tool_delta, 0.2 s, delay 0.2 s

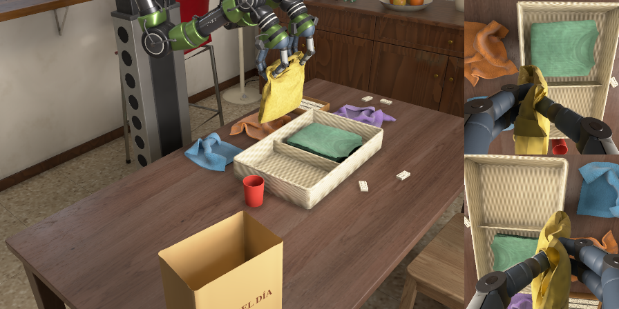R 108 553 1399, 3 100 -4, -84 5 54, 2, tips 0 5 140, 12 23 145, -12 26 145. L 203 552 1506, 4 100 -3, 69 -5 -73, 0, tips 0 0 142, 12 -14 147, -12 -20 144. Base. Camera 864, -2 51 86, 100 4 0

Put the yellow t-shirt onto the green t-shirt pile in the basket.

R500500500500500500498t500519486i500479493m500481494 L500500500500500500500t500477484i500528487m500513496 B500575501
